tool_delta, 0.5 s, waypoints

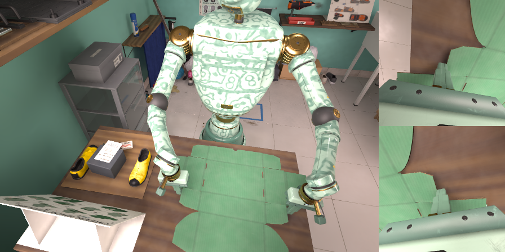R -54 817 450, 16 99 -3, -97 16 19, 0. L 376 817 364, -16 99 2, -97 -16 19, 0. Base. Camera 838, -1 70 71, 100 1 0

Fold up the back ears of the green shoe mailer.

R497467479557514504500 L499532479443514497500 B500500500
